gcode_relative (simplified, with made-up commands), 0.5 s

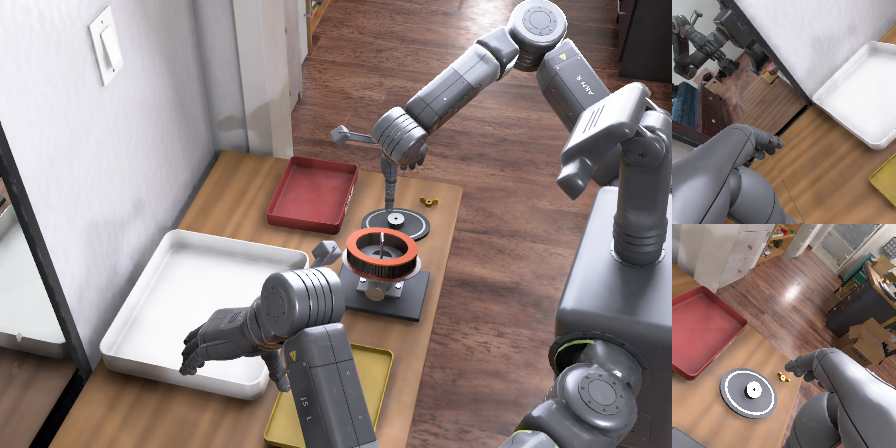R 484 -233 180, 0 0 -100, 24 -97 0, 96, tips 15 -17 121, 21 107 124, 4 109 123, -12 109 120, -27 102 103. L 474 334 314, 0 0 -100, -100 0 0, 96, tips 15 12 123, 21 -106 124, 4 -106 125, -13 -107 122, -28 -104 102. Base. Camera 94 845 1153, 31 -66 -68, -91 -42 -1

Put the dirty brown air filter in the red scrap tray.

T1 G91 G1 X-18.0 Y85.6 Z-27.2 A0.1 B0.2 C-3.4 S96.0
T1 M100 (thumb) -0.8 -10.3 -7.3
T1 M100 (index) -0.1 11.6 -7.8
T1 M100 (middle) -0.1 11.0 -8.2
T1 M100 (ring) -0.1 12.2 -9.3
T1 M100 (little) -1.7 11.1 -10.7
T2 G91 G1 X-0.1 Y0.8 Z-0.2
